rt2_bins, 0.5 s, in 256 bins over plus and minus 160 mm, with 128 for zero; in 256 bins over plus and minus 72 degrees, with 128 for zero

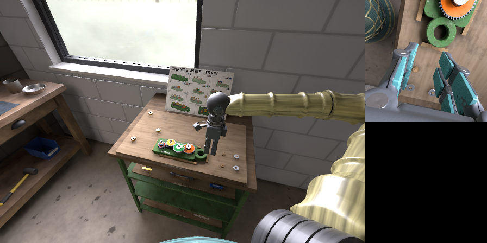R 485 -392 119, 1 1 -100, 70 -71 0, 38. Base. Head -29 40. Camera 125 -43 674, 67 -38 -64, -49 -87 0

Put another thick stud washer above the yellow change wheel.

0 67 76 119 128 128 128 169 128 128 128 128 128
